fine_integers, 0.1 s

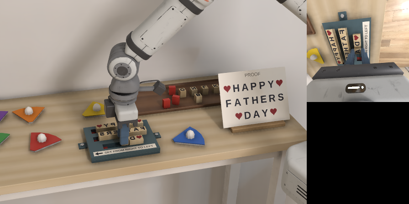R 460 455 42, 12 -2 -99, -97 23 -13, 19. Base. Camera -492 886 743, 76 -41 -50, -47 -88 1
45950,45484,4188,-19000,23935,-1463,1867,0,0,0

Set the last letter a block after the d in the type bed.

45820,45514,4062,-19019,23899,-1450,0,-15,0,2
